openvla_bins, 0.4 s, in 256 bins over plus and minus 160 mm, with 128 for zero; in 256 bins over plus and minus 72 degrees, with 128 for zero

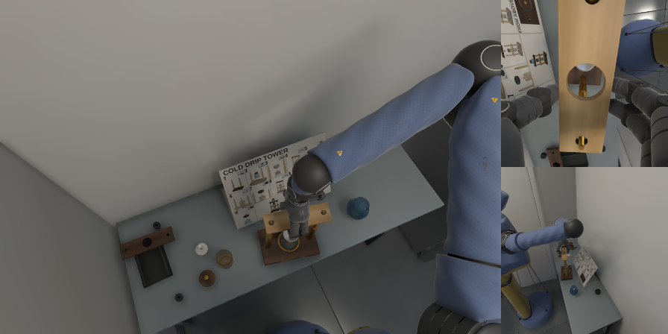R 137 168 1042, 2 46 89, 20 87 -46, 58, tips 0 -40 176, 15 40 178, -15 40 178. Base. Camera 1342, -1 -46 -89

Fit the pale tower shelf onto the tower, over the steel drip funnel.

128 131 135 128 128 128 72 128 128 128 128 128 128 128 128 128 128 128 128
